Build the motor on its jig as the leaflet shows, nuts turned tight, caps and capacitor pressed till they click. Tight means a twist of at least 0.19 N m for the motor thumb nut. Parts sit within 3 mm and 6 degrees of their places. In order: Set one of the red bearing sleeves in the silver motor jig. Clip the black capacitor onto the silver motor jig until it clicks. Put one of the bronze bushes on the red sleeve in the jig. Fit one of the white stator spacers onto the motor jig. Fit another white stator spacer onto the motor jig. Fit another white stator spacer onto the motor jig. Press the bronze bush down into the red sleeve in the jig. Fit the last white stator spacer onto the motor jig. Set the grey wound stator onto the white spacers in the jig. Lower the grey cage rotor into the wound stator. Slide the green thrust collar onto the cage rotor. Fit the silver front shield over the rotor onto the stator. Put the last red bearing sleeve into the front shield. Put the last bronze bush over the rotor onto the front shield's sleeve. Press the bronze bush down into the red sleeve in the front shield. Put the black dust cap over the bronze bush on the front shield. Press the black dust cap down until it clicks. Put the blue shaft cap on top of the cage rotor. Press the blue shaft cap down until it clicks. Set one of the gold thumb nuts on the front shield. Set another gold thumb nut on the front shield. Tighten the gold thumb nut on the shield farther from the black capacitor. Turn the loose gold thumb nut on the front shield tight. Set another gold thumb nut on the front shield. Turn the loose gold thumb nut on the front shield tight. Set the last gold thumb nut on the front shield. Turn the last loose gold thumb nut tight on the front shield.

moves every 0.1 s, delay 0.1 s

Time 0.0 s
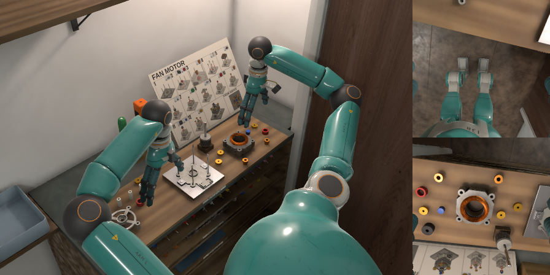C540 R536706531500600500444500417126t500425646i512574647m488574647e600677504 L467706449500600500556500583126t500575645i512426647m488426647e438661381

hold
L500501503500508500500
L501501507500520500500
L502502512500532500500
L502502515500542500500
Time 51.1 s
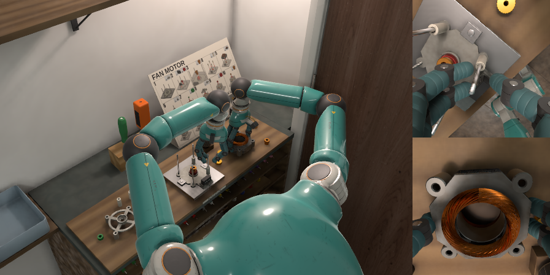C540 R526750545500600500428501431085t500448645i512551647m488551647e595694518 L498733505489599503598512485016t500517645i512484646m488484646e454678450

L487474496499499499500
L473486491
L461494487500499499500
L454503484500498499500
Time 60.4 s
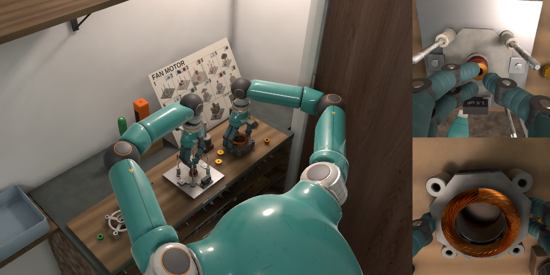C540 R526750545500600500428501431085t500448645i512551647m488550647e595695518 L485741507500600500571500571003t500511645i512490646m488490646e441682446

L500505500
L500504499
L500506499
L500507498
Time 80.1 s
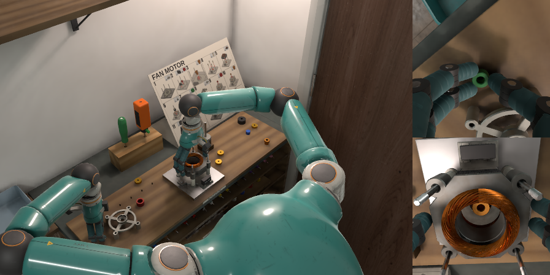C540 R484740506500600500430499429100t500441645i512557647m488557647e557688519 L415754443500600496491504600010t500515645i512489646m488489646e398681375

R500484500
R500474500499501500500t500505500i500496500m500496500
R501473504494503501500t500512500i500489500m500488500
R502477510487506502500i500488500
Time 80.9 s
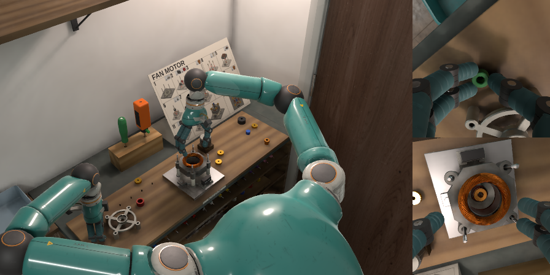C540 R486726511493597475421480443072t500453645i512543647m488543647e561687519 L415754443500600496491504600010t500515645i512489646m488489646e398681375

R506495520475518504500t500507500i500488500m500488500
R506496519476519504500t500510500i500488500m500488500
R507497519475521505500t500512500i500488500m500488500
R508498520474522505500t500512500i500489500m500489500e522516502
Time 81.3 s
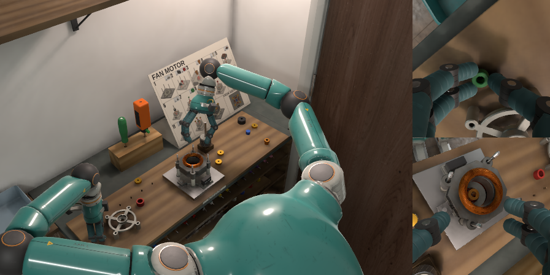C540 R488723519474578443412457482047t500463646i512527647m488527647e570696521 L415754443500600496491504600010t500515645i512489646m488489646e398681375

R508498521474524504500t500512500i500494500m500494500
R507498521474526504500t500512500i500496500m500496500
R508499521473527504500t500504499i500495499m500495499e532526497
R509500521472529504500t500513495i500487496m500488496e536536494
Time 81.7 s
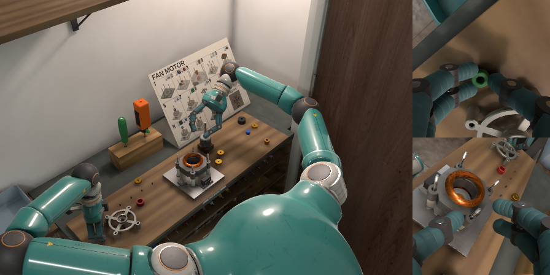C540 R491721528446550433417454532025t500477646i512519647m488519647e582704521 L415754443500600497491504600010t500515645i512489646m488489646e398681374

R509501522471532504500t500502499i500498499m500498499e541543489
R509501523470534504500t500510497i500494498m500494498e543544484
R509500522471534504500t500498503i500507502m500506502e543542479
R509500520473531503500e536538478
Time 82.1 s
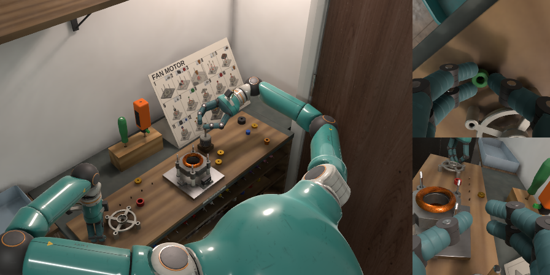C540 R494720538415520452448475582011t500484643i512512645m488512645e599722515 L415754443500600496491504600009t500515645i512489646m488489646e398681374

R507500516479525502500i500506502e526532480
R505500512485518502500e517520486
R502500506492510501500
hold
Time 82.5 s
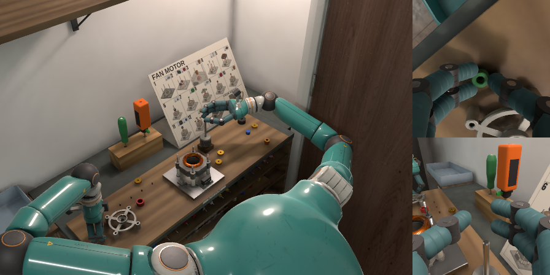C540 R496720545403508477476498597019t500481646i512518647m488517646e607730509 L415754443500600496491504600009t500515645i512489646m488489646e398681374

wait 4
R499500500
hold
hold
Lt500494498i500502500
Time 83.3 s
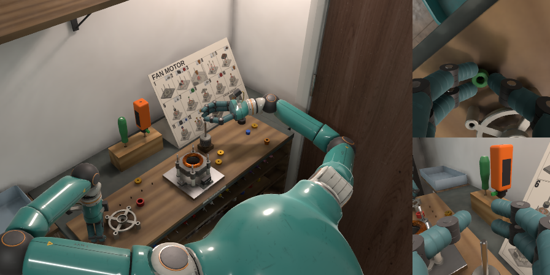C540 R496720545402507479479500598020t500481646i512518647m488517646e608731508 L415754443500600496491504600009t500515645i512489646m488489646e398681375

hold
R500501500
R500505500
R501511500
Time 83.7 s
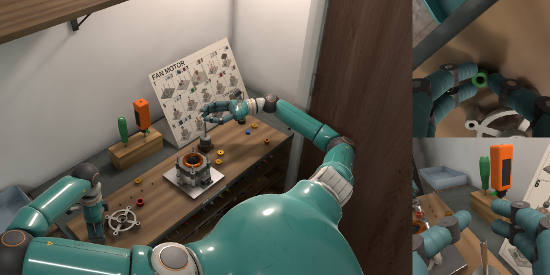C540 R496720545402507479479500598020t500481646i512518647m488517646e608731508 L415754443500600496491504600009t500515645i512488647m488489646e398681375

R501518500
R500522500
R500520499
R500515500t500505500i500495500m500496500
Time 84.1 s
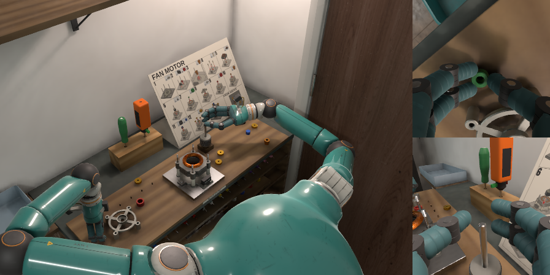C540 R497727545402507479479500598020t500481646i512518647m488517646e607735507 L415754443500600496491504600009t500515645i512488647m488488646e398681375

R500509500t500506500m500495500
R500505500t500506500i500494500
Rt500506500i500494500m500495500
R499501500t500506500i500494500m500495500
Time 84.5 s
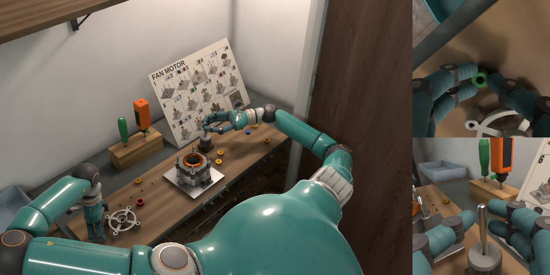C540 R497731545402507479479500598010t500486646i512514647m488514647e607737506 L415754443500600496491504600009t500515645i512488647m488488646e398681375

Rt500506500i500494500m500495500
Rt500502499i500498499m500499500
R500500500t500510495i500492496m500493497
Rt500518489i500485492m500487493 Li500504498
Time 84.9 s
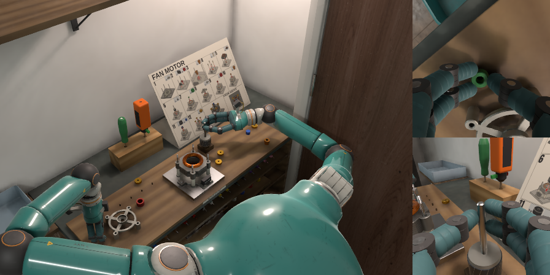C540 R497732545402507479479500598005t500489647i512511648m488511647e607737506 L415754443500600496491504600009t500515645i512488647m488488646e398681375

Rt500524486i500481490m500482491
Rt500522487i500482491
Rt500522488
hold
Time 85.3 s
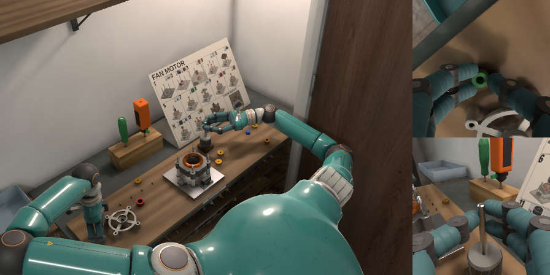C540 R497732545402507479479500598002t500491645i512510646m488510646e607737506 L415754443500600496491504600009t500515645i512489646m488488646e398681375

R500498500
R500485500
R500470499
R498459492e505478507
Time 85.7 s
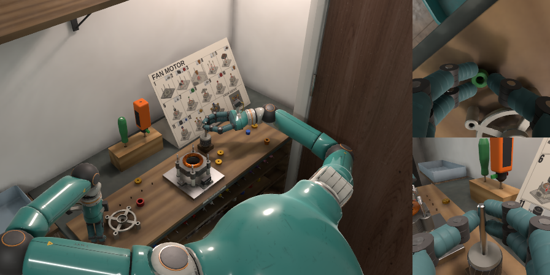C540 R497728545402507479479500598002t500491645i512510646m488510646e607734507 L415754443500600496491504600009t500514645i512489646m488488646e398681375

R495457483500499500500e507476506
R493459472500498500500e509478504
R491463463500498501500e510480502
R489469456500497501500
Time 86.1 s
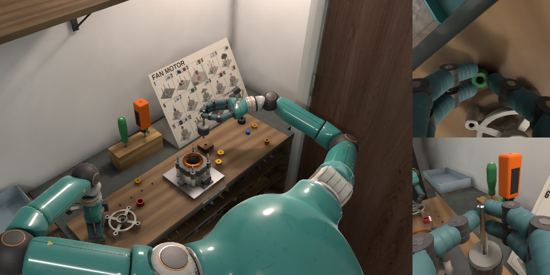C540 R494711536403508478478500597002t500491645i512510646m488510646e611725509 L415754443500600496491504600009t500514645i512489646m488488646e398681375

R487474453500497500500
R487484452500497500500
R488493454
R491508465500498500500
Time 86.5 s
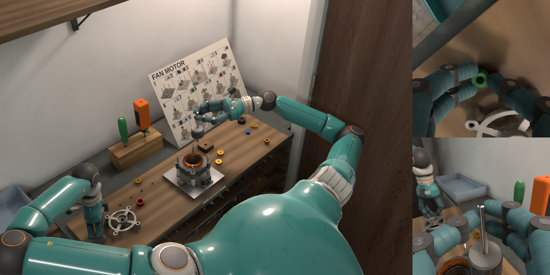C540 R489702516404507474474500597002t500491645i512510646m488510646e613718509 L415754443500600496491504600009t500514645i512489646m488488646e398681375

R494520477500498500500
R497525489
R499523496e502513496
R500513499
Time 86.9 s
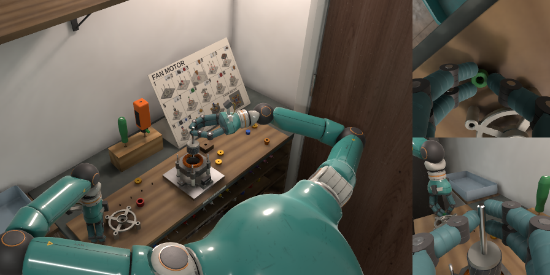C540 R487709507404507472472500596002t500491645i512510646m488510646e614722508 L415754443500600496491504600009t500514645i512489646m488488646e398681375

R500504500
hold
hold
R498503498500500498500
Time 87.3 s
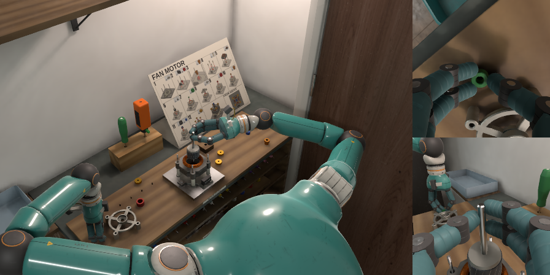C540 R487712507404507472472500596002t500491645i512510646m488510646e614723508 L415754443500600496491504600009t500514645i512489646m488488646e398681374

R497507496501500497500
R498511497
R499514499500500499500
R500510500
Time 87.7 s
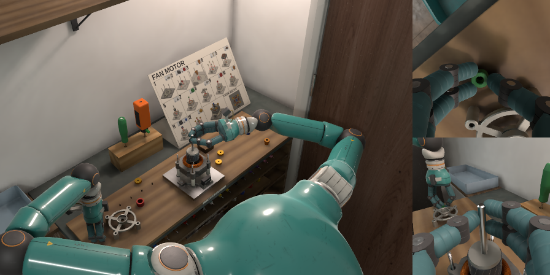C540 R486716506404510472472500596002t500491645i512510646m488510646e614724508 L415754443500600496491504600009t500514645i512489646m488488646e398681375

hold
hold
hold
hold
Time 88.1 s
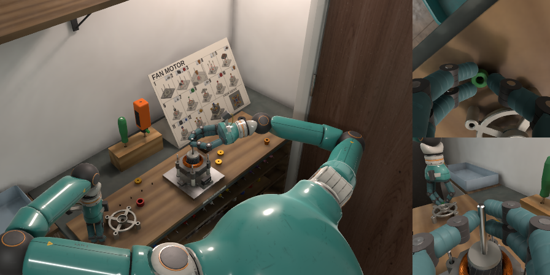C540 R486718506405510472472501596002t500491645i512510646m488510646e614724508 L415754443500600496491504600009t500514645i512489646m488488646e398681375

R500500500
R499501499
R499504499
R500505499
